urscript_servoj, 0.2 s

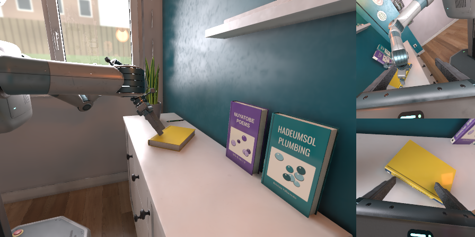R joints 87 -2 -101 85 -124 99 106, 677 46 38, 51 -35 -79, -36 -92 17, 128. L joints 35 46 2 110 121 -98 114, 487 265 252, -4 -91 -41, -88 22 -41, 128. Torso joints 604. Camera 426 -832 361, 35 90 -27, 93 -36 2
servoj([1.5156, -0.0279, -1.7626, 1.4849, -2.1685, 1.7331, 1.8504]) # right
rq_move(0) # right
servoj([0.6168, 0.8019, 0.0408, 1.9200, 2.1159, -1.7073, 1.9925]) # left
rq_move(0) # left
set_torso([0.604])

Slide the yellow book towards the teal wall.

servoj([1.4842, -0.0372, -1.7351, 1.3325, -2.1478, 1.7552, 1.9377]) # right
servoj([0.6216, 0.8002, 0.0364, 1.9157, 2.1143, -1.7080, 1.9930]) # left
set_torso([0.603])
